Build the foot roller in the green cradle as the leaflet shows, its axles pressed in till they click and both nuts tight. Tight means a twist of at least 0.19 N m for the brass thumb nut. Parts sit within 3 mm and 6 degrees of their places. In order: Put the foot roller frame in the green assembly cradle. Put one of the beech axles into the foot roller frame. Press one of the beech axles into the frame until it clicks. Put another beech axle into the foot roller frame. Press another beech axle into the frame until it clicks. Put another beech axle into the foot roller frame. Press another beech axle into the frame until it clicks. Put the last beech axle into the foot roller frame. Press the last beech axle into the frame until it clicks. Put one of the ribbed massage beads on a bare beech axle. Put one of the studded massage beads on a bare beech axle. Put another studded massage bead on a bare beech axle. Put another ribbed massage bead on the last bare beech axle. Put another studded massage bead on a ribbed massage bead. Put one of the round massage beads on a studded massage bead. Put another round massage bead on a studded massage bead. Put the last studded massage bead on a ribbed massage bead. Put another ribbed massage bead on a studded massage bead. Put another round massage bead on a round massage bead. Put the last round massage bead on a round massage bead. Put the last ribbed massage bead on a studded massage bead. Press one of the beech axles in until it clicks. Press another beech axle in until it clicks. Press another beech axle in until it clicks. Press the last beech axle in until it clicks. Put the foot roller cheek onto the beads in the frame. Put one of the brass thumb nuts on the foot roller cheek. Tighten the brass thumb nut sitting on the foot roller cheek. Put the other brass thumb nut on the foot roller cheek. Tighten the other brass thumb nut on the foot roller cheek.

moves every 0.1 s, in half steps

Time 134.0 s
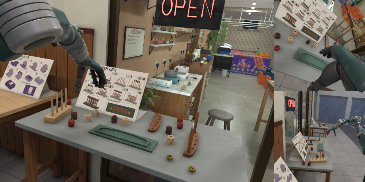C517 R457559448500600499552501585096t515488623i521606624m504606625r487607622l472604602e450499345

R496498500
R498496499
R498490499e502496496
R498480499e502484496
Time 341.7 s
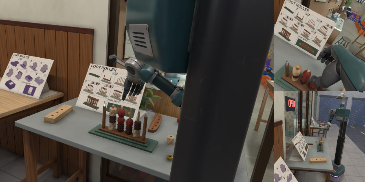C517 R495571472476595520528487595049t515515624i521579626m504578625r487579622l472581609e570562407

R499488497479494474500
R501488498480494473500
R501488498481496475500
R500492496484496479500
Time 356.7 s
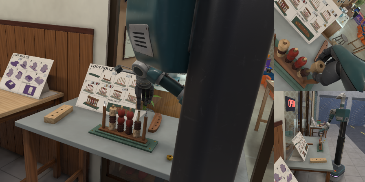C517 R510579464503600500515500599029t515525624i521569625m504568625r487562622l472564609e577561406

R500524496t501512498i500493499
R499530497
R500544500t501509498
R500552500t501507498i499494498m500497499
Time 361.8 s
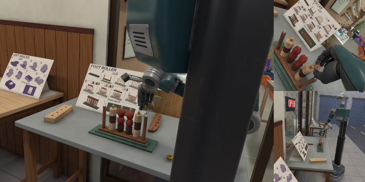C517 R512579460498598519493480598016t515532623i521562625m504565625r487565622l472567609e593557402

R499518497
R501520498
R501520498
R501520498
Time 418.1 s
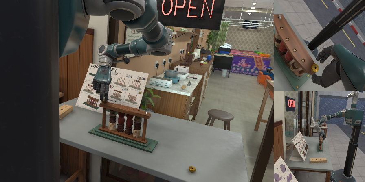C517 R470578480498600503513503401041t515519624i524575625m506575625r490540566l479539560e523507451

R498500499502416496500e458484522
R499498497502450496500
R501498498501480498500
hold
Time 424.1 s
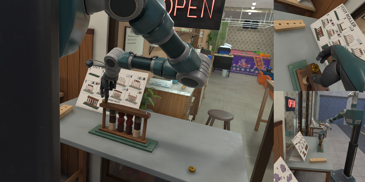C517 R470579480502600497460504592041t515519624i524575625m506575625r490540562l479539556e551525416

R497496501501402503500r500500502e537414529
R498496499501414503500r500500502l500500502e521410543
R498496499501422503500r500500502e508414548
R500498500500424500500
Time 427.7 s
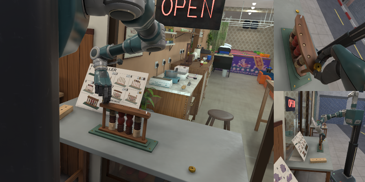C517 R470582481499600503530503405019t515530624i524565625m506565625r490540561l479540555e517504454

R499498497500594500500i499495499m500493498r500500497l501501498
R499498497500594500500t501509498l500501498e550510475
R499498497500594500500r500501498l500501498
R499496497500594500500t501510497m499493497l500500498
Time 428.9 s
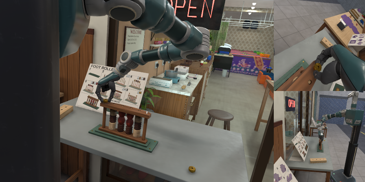C517 R471582480503600499401503514018t515530624i523563625m507564626r490543556l478542551e551506430

R497498492500584500500e528524451
R498498495500580500500e519546447
R498500495501580498500
R498500495501584498500
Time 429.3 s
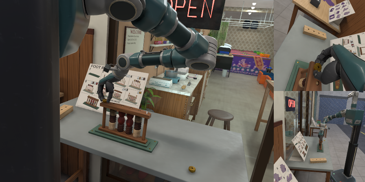C517 R471582480502600497425503566018t515530624i524563625m507564626r490543556l478542551e555513421

R497502496501590498500
R496502498501594498500
R498500499501594498500
R498500499502594496500
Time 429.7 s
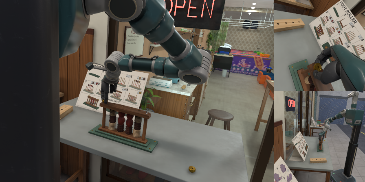C517 R470582480499600497482503598018t515530624i524563625m507564626r490543556l478542551e551524418

R498500499500596496500
R498500499499596497500
R498500499499594497500e423548527
R498500499499584497500
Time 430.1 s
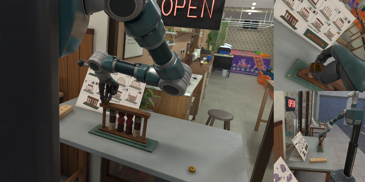C517 R470582480497600497546504588018t515530624i524563625m507563626r490543556l478542551e537536421

R498498499500568496500
R499498497499542497500
R499498497501518498500e485504508
R499498497
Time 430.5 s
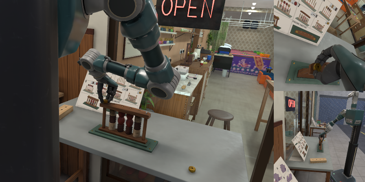C517 R470582480498600498568503573018t515530624i523563625m507563626r490543556l478542551e528541423

hold
Rt501512497i500495499m499493497
Rt500505499i500498500m500497499
R499496497t500499500i500501500m500501500
Rt500499500
Rt500499500i499502500m500502500
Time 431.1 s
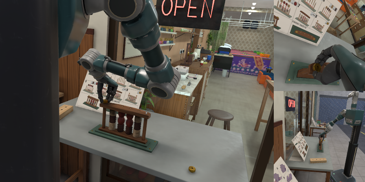C517 R470582480498600498568503574021t516528624i524564626m507564626r490543556l478542551e528540423

R498498499t500499500i500503500m500503500
Rt500496500i500505500m500505500
Rt500490500i500509500m500510500r500500503l500499501
Ri500508500r500499504l501498505
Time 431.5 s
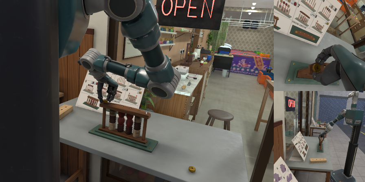C517 R470581480498600498568503574032t515523624i524570625m507570626r490543556l478542551e528540424

Rt500495500r500498507l500498504
Rr500499504l501498504
Rr500500503l501498503
Rr500500502
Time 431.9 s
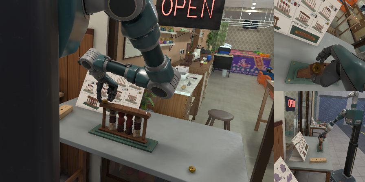C517 R470581480498600498568503574042t515518624i524575625m507575626r490542563l479538557e528540424

R497494496l500500502
R497486496500498500500r500500502
R498482499500476500500r500499501
R498484499500448500500r500499501l500501501
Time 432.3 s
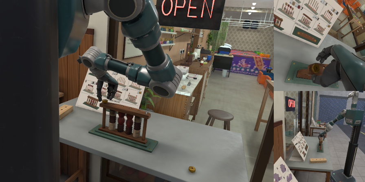C517 R470579480498600498559503581042t515518624i524575625m507575626r490541565l479538558e530539424

R499490497500418500500r500499501e578450486
R498494495500396500500e592434480
R500496496500384500500l500500501
R497498496500382500500
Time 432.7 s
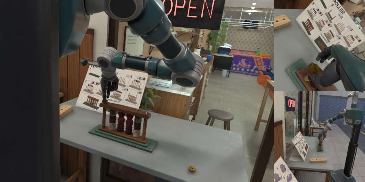C517 R470578480501600496490504599042t515518624i524575625m507575626r490540566l478539559e546527420

R496498498501388503500
R496498498501396503500e546428502
R498496499501404503500e532418522
R498496499501416503500e518414537
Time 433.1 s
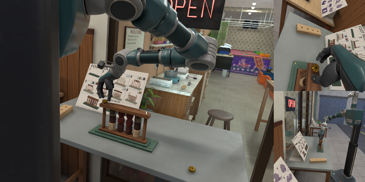C517 R470578480503600498426504567042t515518624i524575625m507575626r490540566l478539560e555513421

R498496499501426503500e502416547
R500498500501430503500
R501498503502430501500
R498500499500428500500e477496529
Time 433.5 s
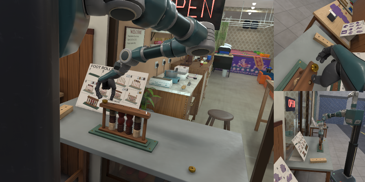C517 R471578480503600500403503523042t515518624i524575625m507575626r490540566l478539560e555501429

R496498498500424500500e469498536
R496500498500410500500
R496500498500394500500
R496500498500384500500e427512560
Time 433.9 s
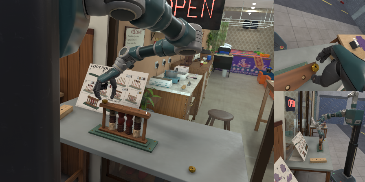C517 R471578480502600501410503457042t515518624i524575625m507575626r490540566l478539560e546503437

R496500498501380498500
R496500498501380498500
R497500496501380498500e415496552
R497500496501380498500
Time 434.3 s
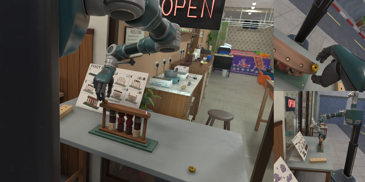C517 R470578480500600503473503404042t515518624i524575625m507575626r490540566l478539560e530503449

R499500497502380496500e423484541
R499502497502382496500
R498500499504384497500
R497500496501396498500e463480518
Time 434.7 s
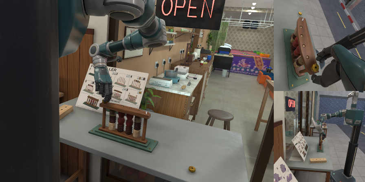C517 R470578480497600502552503415042t515518624i524575625m507575626r490540566l478539560e517500455

R498498499501416498500
R498498499501450498500
R498500499
R499500497501496498500
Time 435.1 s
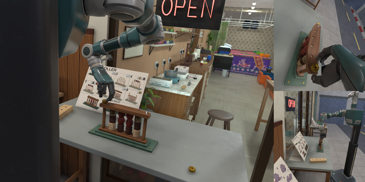C517 R470578481497600501575503434042t515518624i524575625m507575626r490540566l478539560e514498457

R499500497
Rt500503500i500498500m500497500
R498512499t500508500i500492500m500491500
R498524499t500512500i500488500m500487500
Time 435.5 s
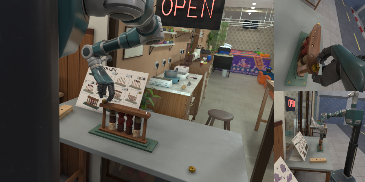C517 R470580481498600501575503434032t515523624i524570626m507570626r490540566l478539560e514498457

R499522497t500503500i500497500m499498499
Rt500506499i500497499m499497498r500500499l501500499
Rt500509498i499497499m499496498r500500497l501500497
Rt501515496i499492498m500491498
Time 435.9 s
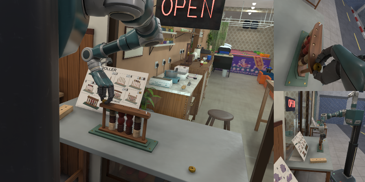C517 R470582481498600501575503434021t515529624i524565625m506565624r490540565l479539559e513500457

Rr500500497l501500497
R498498499502504501500r500500497l501500497
R498498499502522501500
R498498499500544500500m500493498r500500497l500500498
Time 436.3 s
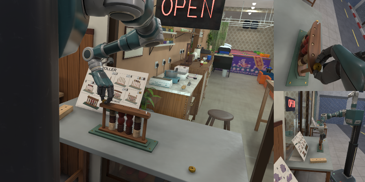C517 R470582481498600502568503427019t515531624i524564625m506564625r490540561l479539555e514500457

R498498499498568499500r500500497l500500498e513512491
R499498497500586500500
R501498498500594500500
R499498497500596500500r499501498l500501499e543512480
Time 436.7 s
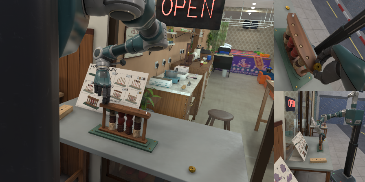C517 R470582481500600503515503401019t515531624i524564625m506564625r491540558l479539553e518504454

R498496499500596500500
R501496498500594500500
R501498498499594502500m499493497r500501499l500501499e563508466
R499496497500594500500
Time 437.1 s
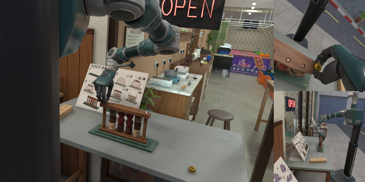C517 R471582481501600502457503410019t515531624i524564625m506564625r490541557l478540552e530505448

R499496497500596500500
R500496496502596501500r500502499l500501499
R500496496502594501500e569492449
R498496495502594501500
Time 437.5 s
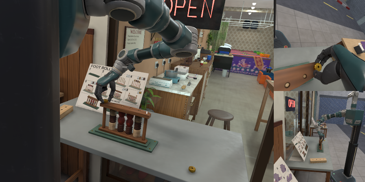C517 R471582480503600501410503457018t515531624i524564625m506564625r490543556l478542551e544505439

R498498495501592503500
R498498495499590502500e546480460
R498496495500582500500
R498496495500572500500
